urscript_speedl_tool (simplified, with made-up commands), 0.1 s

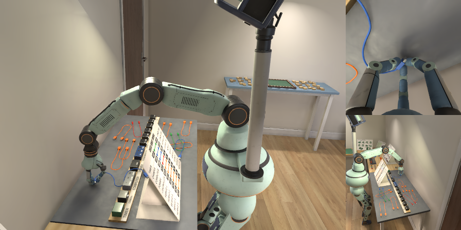R -351 816 1008, 0 100 0, -94 0 -35, 9, tips 0 -15 147, 10 6 146, -9 5 145. Base. Camera 843, 2 41 91, 100 -4 0

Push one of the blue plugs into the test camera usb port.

speedl(in_tool([-0.119, -0.031, -0.005, 0.01, 0.01, 0.94]), a=5)
rq_move(255)
set_thumb([0.000, 0.000, 0.000])
set_index([0.000, 0.000, 0.000])
set_middle([0.000, 0.000, 0.000])
set_base([0.000, 0.000, 0.00])
